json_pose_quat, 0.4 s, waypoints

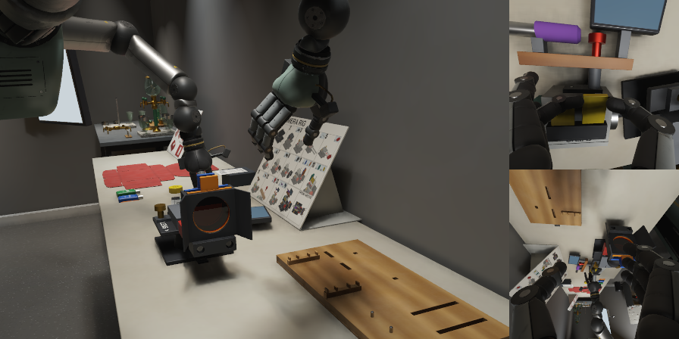R 455 -355 278, 0 47 -88, -100 0 0, 80, tips 0 -50 145, 23 48 147, 0 48 147, -23 48 146. L 504 126 53, 12 -15 -98, -38 -92 10, 28, tips 0 25 129, 23 -82 143, 0 -21 130, -23 -86 141. Base. Camera -4 -1038 406, 48 85 -21, 86 -50 -5
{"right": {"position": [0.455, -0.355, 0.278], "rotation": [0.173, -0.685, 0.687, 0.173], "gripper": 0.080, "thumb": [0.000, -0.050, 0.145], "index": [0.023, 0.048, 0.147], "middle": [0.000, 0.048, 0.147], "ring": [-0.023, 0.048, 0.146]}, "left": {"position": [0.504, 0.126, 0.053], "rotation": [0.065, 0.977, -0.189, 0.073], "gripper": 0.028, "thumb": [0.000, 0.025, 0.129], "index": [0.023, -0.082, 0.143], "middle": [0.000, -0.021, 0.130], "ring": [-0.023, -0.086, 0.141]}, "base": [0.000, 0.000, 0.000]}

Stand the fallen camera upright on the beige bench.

{"right": {"position": [0.456, -0.355, 0.278], "rotation": [0.172, -0.685, 0.687, 0.173], "ring": [-0.023, 0.047, 0.147]}, "left": {"position": [0.508, 0.126, 0.043], "rotation": [0.023, 0.982, -0.187, 0.010], "gripper": 0.013, "thumb": [0.000, 0.021, 0.127], "middle": [0.000, -0.017, 0.129], "ring": [-0.023, -0.082, 0.143]}}
